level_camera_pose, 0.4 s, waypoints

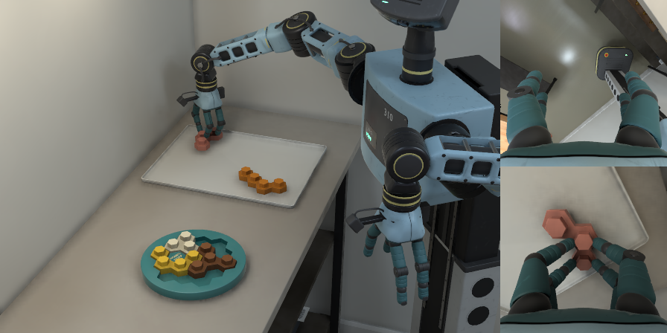R -135 1135 2124, 1 100 0, -50 0 86, 22, tips 18 -19 130, 19 20 131, -19 20 131, -19 -19 131. L 228 855 1099, 0 100 0, -29 0 96, 112, tips 19 66 131, 19 -66 131, -19 -66 131, -19 66 131. Base. Camera 1174, -1 51 86, 100 1 0
R466784781501600500450500586022t500500500i500500500m500500500r500500500 L557714525500600500471500596112t500500500i500500500m500500500r500500500 B500500500

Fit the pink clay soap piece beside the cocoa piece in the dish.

R467772771501600499461501592008t500507498i500489496m500488496r500512496
